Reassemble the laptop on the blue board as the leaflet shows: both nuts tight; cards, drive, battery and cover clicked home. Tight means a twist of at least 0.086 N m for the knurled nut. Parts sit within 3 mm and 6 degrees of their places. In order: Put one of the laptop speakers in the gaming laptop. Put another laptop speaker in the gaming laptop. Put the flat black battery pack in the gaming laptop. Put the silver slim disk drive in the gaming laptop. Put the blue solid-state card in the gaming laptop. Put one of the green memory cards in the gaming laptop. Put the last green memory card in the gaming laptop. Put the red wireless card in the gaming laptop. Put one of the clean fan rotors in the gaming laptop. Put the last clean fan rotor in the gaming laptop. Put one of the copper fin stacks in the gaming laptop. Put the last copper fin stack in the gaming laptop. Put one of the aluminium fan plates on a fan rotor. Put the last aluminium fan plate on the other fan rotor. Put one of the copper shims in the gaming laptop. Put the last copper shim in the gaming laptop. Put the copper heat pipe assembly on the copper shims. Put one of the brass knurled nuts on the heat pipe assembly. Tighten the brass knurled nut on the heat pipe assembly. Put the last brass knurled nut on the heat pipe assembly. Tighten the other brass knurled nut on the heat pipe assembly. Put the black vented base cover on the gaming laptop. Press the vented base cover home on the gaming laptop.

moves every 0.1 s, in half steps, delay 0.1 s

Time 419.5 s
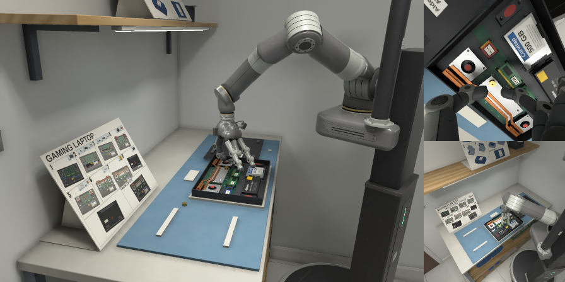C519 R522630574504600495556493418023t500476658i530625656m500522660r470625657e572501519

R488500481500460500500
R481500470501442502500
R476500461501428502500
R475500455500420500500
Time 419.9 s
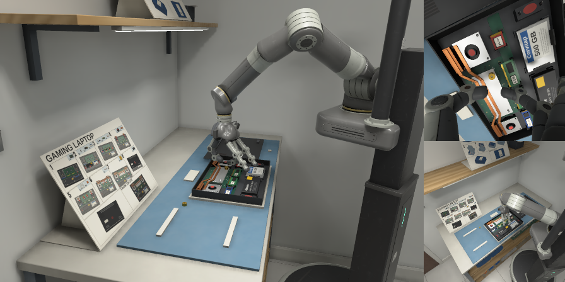C519 R518630568505600497585494448023t500476658i530625656m500522660r470625657e573499520

R475500455500418500500
R475500455500418500500
R475500455500418500500
R475500457500418500500
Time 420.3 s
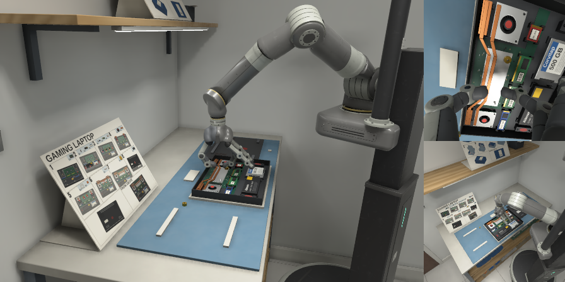C519 R512630558506600501599494510023t500476658i530625656m500522660r470625657e574497521

R475500457500418500500
R475500455501418502500
R477500455499418502500
R477500455498416501500
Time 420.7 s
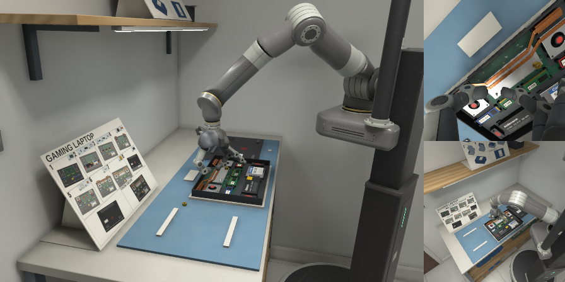C519 R506630548504600505573494568023t500476658i530625656m500522660r470625657e574495523

R475500457500416500500
R475500457500418500500
R475500455500418500500
R475500457500418500500
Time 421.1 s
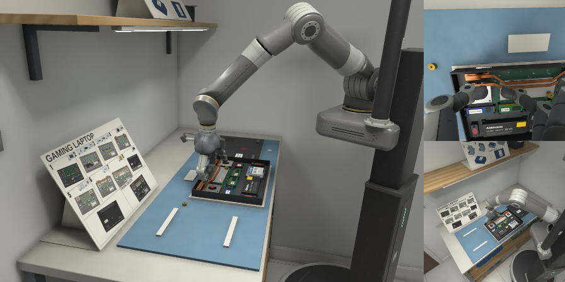C519 R500630538500600507509493599023t500476658i530625656m500522660r470625657e573495525

R477500457498418501500
R477500457498418501500
R475498457500418500500
R475500457500418500500
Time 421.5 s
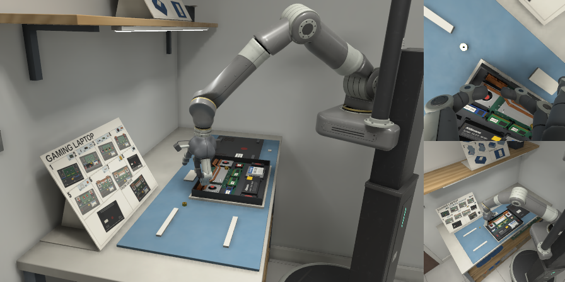C519 R495630529497600506454494589023t500476658i530625656m500522660r470625657e570496529

R475500457498418501500
R476500459498418501500
R476500459500418500500
R475502457500418500500
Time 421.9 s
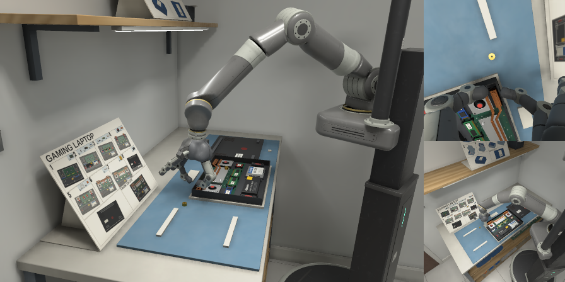C519 R489631520495600503410494544023t500476658i530625656m500522660r470625657e567498533

R475502457500418500500
R476506459500422500500
R479514464500430500500
R486518475498450501500
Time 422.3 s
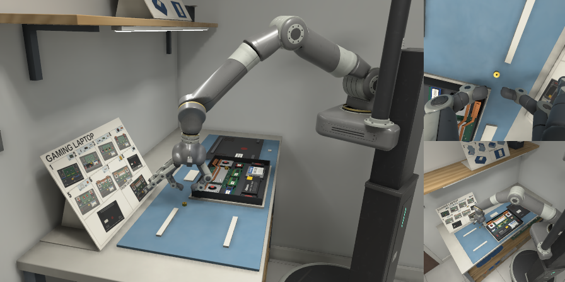C519 R483632511494600500401494485023t500476658i530625656m500522660r470625657e562504536

R492520486498470501500
R496518495500486500500
R499516498500496500500
R499512498
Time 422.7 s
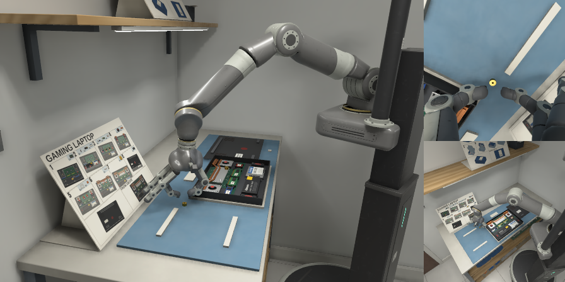C519 R482636509495600499405494471023t500476658i530625656m500522660r470625657e560508537

R500508500
hold
hold
hold
hold
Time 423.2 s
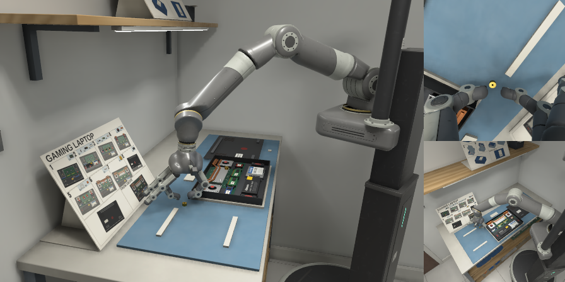C519 R482637509494600499404494471023t500476658i530625656m500522660r470625657e560509537

hold
R502504499
R502506499
R502508499499500498500
R500508500
R501518502
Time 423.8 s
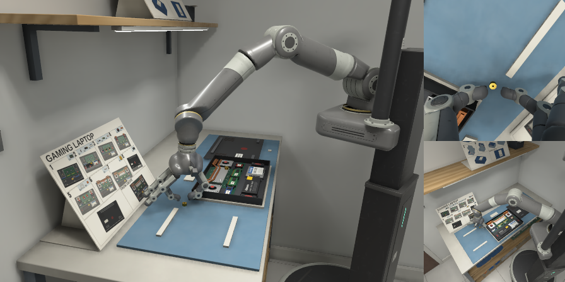C519 R482639508495600498404495471023t500476658i530625656m500522660r470625657e559510537

R502526499
R502520499e498514492
Re502504493
hold
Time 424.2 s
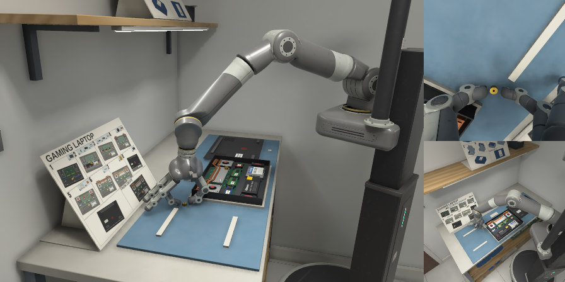C519 R482643508495600498404495471023t500476658i530625656m500522660r470625657e559513536

hold
Rt500505500m500496500
Rm500495500
Rt500505500m500495500
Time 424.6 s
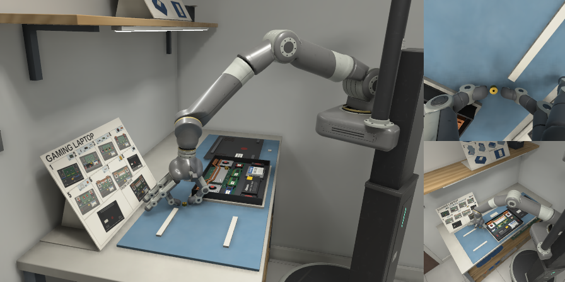C519 R482643508495600498404495471020t500477658i530625656m500521660r470625657e559513536

Rt500504500m500495500
Rt500503500m500495500
Rt500503500m500495500
Rt500504500m500495500
